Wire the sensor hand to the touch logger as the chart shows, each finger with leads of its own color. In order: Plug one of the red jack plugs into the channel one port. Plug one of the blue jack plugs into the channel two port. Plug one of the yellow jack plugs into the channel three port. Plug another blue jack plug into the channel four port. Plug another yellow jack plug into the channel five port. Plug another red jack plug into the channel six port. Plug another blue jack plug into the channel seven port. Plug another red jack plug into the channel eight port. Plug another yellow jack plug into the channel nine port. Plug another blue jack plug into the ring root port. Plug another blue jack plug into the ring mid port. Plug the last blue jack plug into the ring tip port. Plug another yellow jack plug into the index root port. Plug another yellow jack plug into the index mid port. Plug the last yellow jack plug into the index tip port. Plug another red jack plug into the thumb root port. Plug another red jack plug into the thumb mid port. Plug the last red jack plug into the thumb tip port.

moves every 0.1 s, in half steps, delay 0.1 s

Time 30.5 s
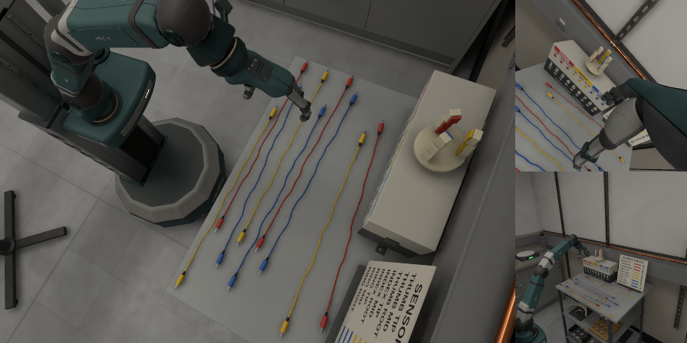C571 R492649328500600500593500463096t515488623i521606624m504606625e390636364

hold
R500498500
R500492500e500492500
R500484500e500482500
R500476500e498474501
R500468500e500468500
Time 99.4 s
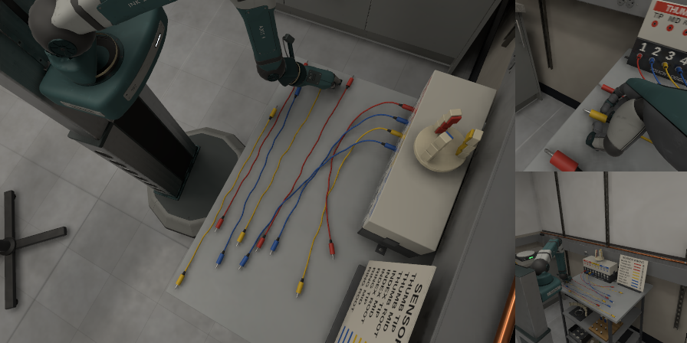C571 R523739395518588543592500462009t518530606i518564607m506544574e473607379

Rt499504500i500496500
R498508501t499503500i500495500
hold
Rt499498501i500496501
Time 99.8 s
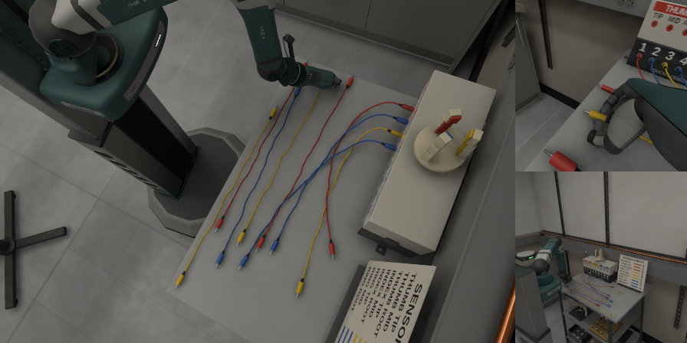C571 R523739395519588543592500461003t519534606i518560607m506544574e473607379

Rt499501499i500498499
Rt500509495i502491495m500500498
Rt501517490i503485490m501500497
Rt501518490i503484490m501500497
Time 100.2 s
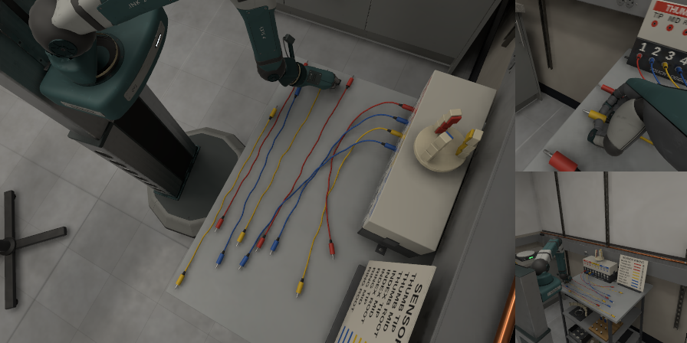C571 R523739395518588543592500461001t519534605i519558606m506544573e473607379

Rt502519490i503483490m500500497
Rm500500497
Rm500500497
Rm500500497
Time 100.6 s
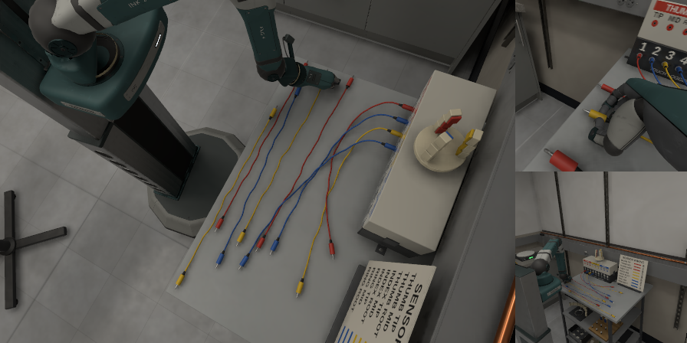C571 R523739395518588543592500461000t519536605i519557606m506544569e473607379

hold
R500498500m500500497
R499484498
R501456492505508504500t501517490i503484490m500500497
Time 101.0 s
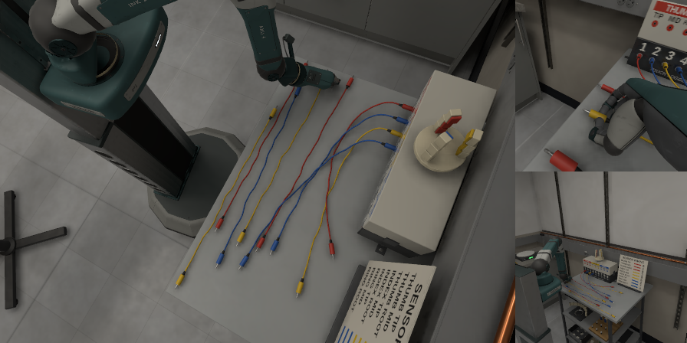C571 R523738395518588543592500461000t519536605i519557607m506544565e473606378

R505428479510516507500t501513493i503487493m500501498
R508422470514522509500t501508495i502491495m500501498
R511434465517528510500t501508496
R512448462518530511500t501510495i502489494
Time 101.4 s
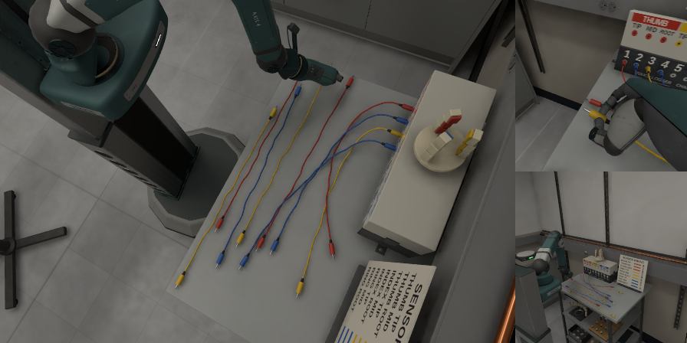C571 R524724391520585548586508450000t519536605i519557607m506545563e469594375

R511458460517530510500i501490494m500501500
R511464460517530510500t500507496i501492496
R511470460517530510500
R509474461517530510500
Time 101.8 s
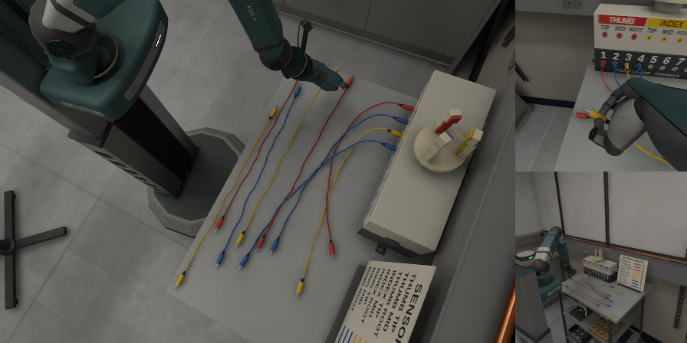C571 R527714382526579555570524433001t518535605i518557607m506546562e464584369

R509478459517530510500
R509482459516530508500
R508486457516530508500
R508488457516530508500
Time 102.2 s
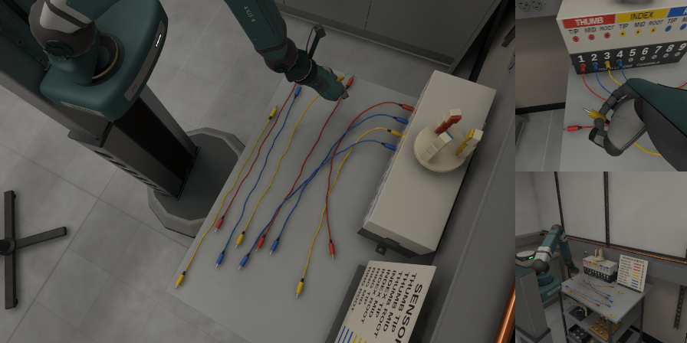C571 R530710373533574558551537422001t518535605i519557607m506546562e462580365

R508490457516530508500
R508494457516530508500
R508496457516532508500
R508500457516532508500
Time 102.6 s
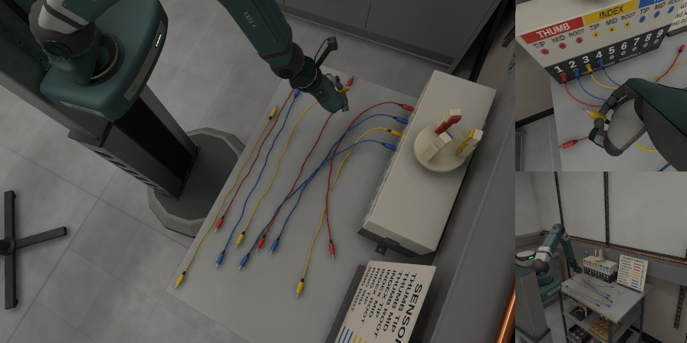C571 R532709366541570558532548418001t518535605i519557607m506546562e462579362

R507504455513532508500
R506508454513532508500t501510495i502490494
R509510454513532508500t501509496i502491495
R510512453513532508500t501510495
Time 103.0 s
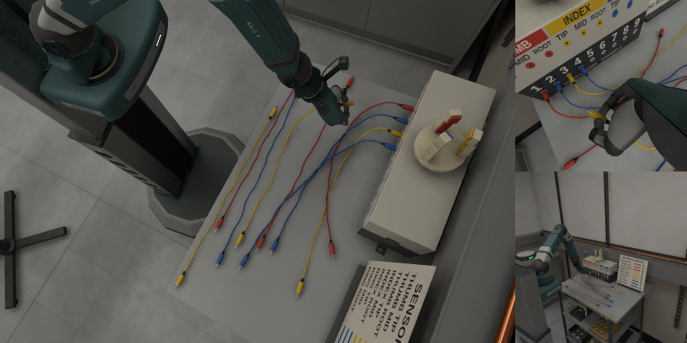C571 R534710355552567553506559420001t518535605i519557607m506546562e462581356

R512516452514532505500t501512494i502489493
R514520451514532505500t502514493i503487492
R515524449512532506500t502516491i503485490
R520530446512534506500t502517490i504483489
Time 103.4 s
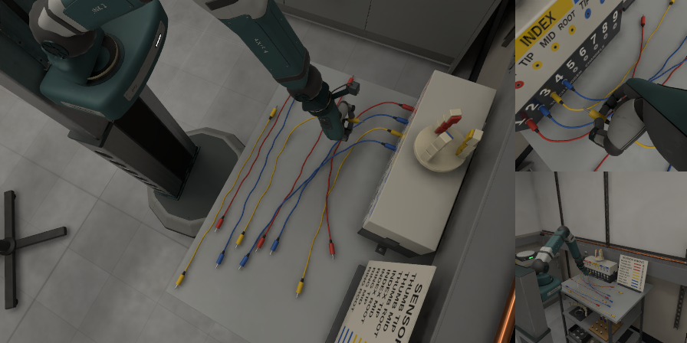C571 R538714345561564546484567427001t519536605i518557607m506546562e464586352

R526538444512534506500t502518489i504483488
R535546443510530507500t502519489i504481488
R543550444508526504500
R542544452506518501500
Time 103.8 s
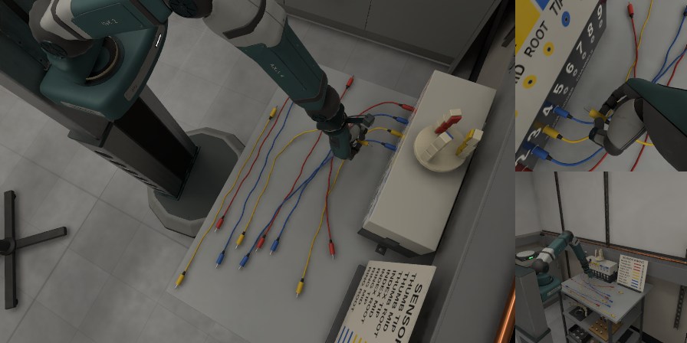C571 R546723333568564536466571438000t519536606i518557608m506546562e469598346

R535532467503510500500
R523518481
R509508491
Rt502518489i504483488
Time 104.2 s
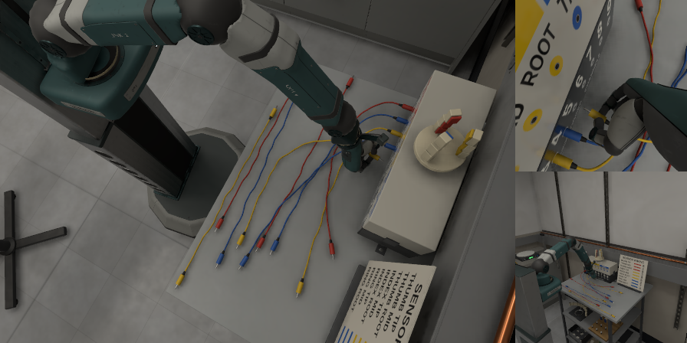C571 R551728329569564534463571441000t519536606i518557608m506546562e471606344

Rt502514492i503486491m500500499
Rt501510495i502490494
R504502499498498497500t501508496i502491495
R510506500494490492500
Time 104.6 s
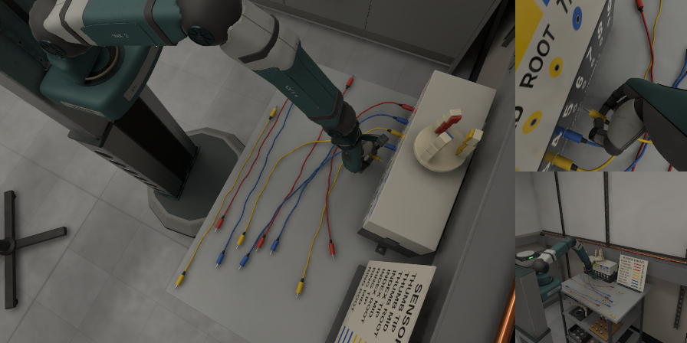C571 R551728329569564534463571441001t519536606i518557608m506546562e471605344

R513508501494490492500t501509496m500500501
R509504499496494495500
R506500498
R505500496500500500500
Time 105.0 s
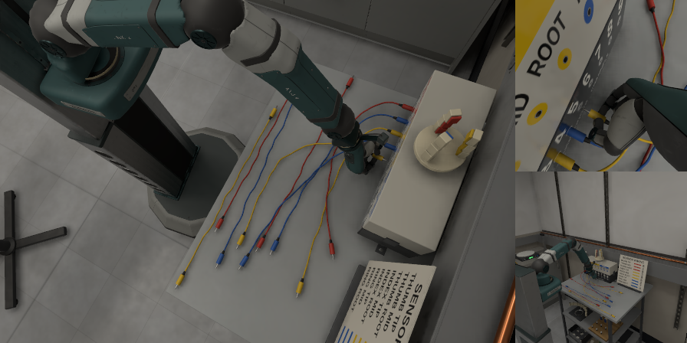C571 R554729328570562536470571436001t519535606i519557608m506546562e472608344

R505500496
R506500495
R506500495
hold
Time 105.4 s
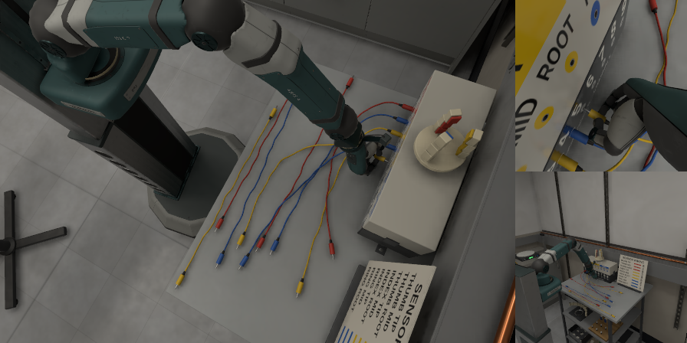C571 R555730328570562536469571436001t519535606i519557608m506546562e472609344

R503498498500502497500t501510495i501490494
R502494496500506493500t502512493i502488492
R500492493500508490500t502514492i503486491
R501492492500508490500t502516491i503485490
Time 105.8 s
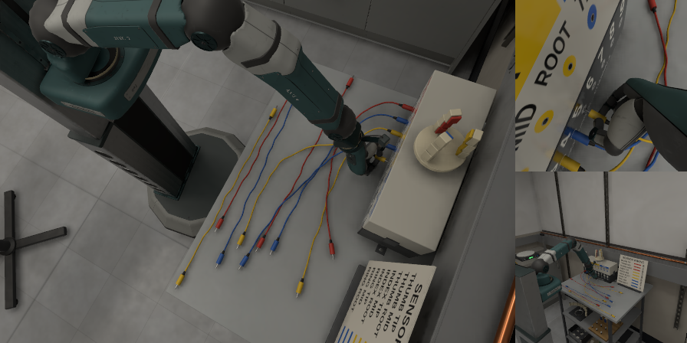C571 R555729327573560534470572437001t519535606i518557608m506546562e472608344

R503494493501506492500t503518489i504483488
Rt503520488i504481486
R502494496
hold
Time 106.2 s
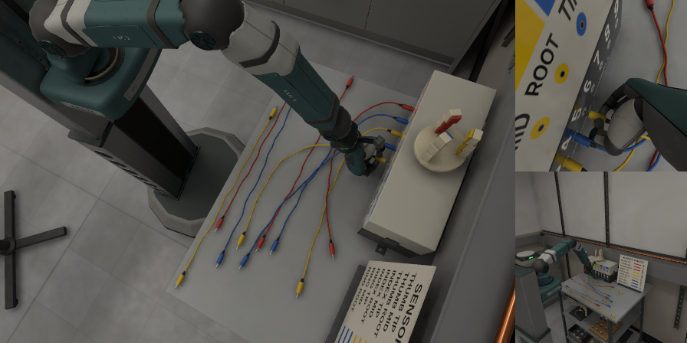C571 R555728327576557532471573439001t518536606i518557608m506546562e471607344

hold
R506494495
R513492493
R516492491
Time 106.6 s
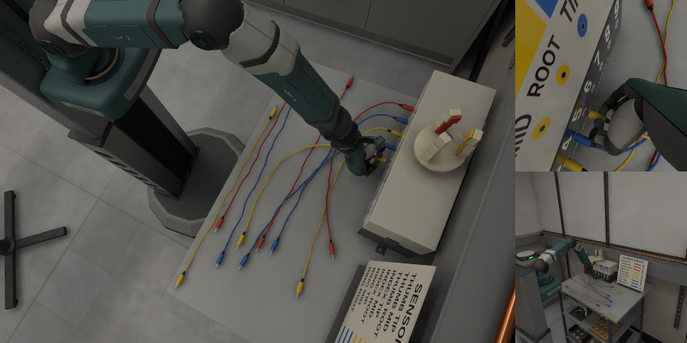C571 R556728326576557532471573439001t518536606i518557608m506546562e471608344

R516494491
R517492493
R517492493
R517494493
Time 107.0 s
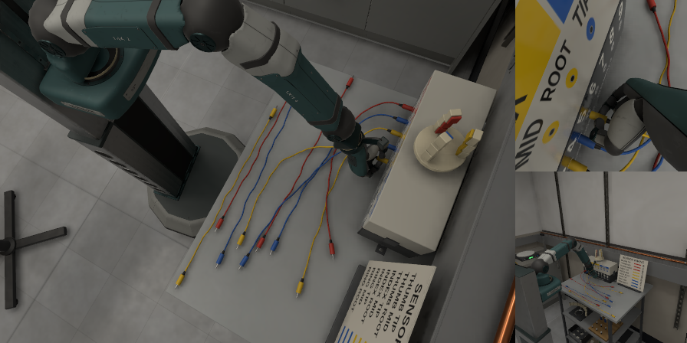C571 R557728326576557531470573439001t518536606i518558608m506546562e472608343

R518496494
hold
R510494497499500498500
hold
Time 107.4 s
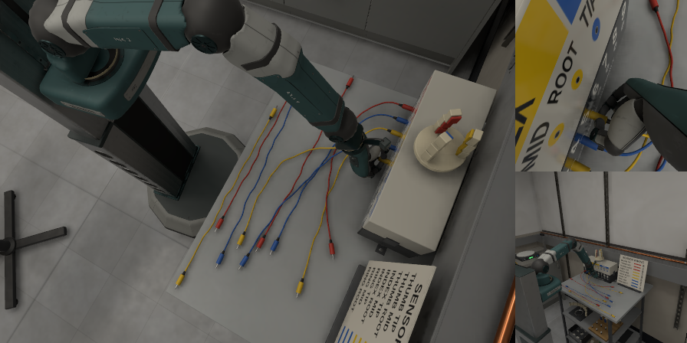C571 R558728325576557531470573439001t517536606i518558608m506546562e472609343

hold
R506496498
R500498500500500500500
R498498501
R497498502t504515492i504484489
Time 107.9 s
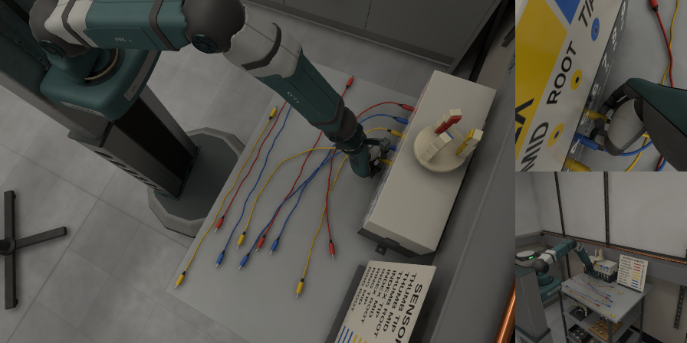C571 R558728325576557531470573439001t517536606i518558608m506546562e472609343

R497498502t501505498i501494497
Rt499499500i500501500
Rt499497500i500503500
Rt499495500i499505500
